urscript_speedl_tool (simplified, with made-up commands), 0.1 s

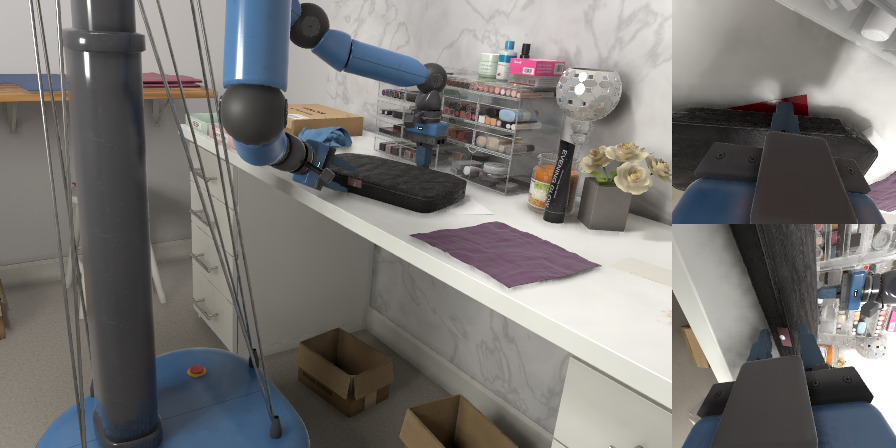R 35 336 1303, 68 41 61, 30 -91 28, 40. L 236 347 1463, 1 100 0, 69 -1 -73, 0. Base. Camera 1126, 2 32 95, 100 -6 0

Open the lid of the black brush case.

right: speedl(in_tool([-0.012, 0.001, 0.004, 0.00, 0.08, -0.04]), a=5)
right: rq_move(147)
left: speedl(in_tool([0.002, -0.005, 0.001, 0.00, 0.00, -0.04]), a=5)
left: rq_move(244)
set_base([0.000, 0.000, 0.00])
